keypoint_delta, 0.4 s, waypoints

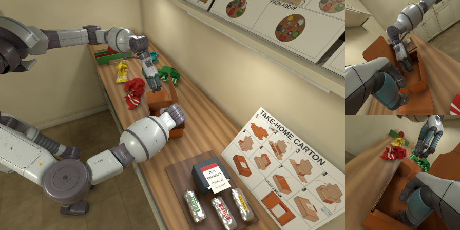R -23 775 689, 1 100 8, -19 -7 98, 28, tips 19 35 152, 30 83 155, 6 83 154. L -103 659 887, 13 99 -5, -55 12 83, 20, tips 22 -38 153, 30 -79 154, 5 -79 154. Base. Camera 1659, 1 70 71, 100 -2 0

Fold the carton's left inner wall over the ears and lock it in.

R515535502474499496473497505t502495503i500500500m500500500 L510520586502501456487484442t500501500i500499500m500500500 B500500500
